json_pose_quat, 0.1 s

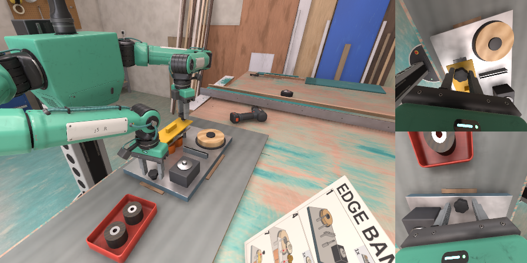R 522 -129 863, 0 0 -100, -99 -16 0, 52. L 475 147 956, 0 0 -100, 89 -45 0, 34. Base. Camera 891 -487 1317, -41 75 -51, 88 48 -1
{"right": {"position": [0.522, -0.129, 0.863], "rotation": [0.001, 0.763, -0.646, -0.002], "gripper": 0.052}, "left": {"position": [0.475, 0.147, 0.956], "rotation": [0.001, 0.851, 0.525, -0.002], "gripper": 0.034}, "base": [0.000, 0.000, 0.000]}

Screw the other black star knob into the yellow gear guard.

{"right": {"rotation": [0.001, 0.763, -0.646, -0.001], "gripper": 0.012}, "left": {"position": [0.476, 0.147, 0.956], "rotation": [0.002, 0.851, 0.525, -0.003], "gripper": 0.025}}
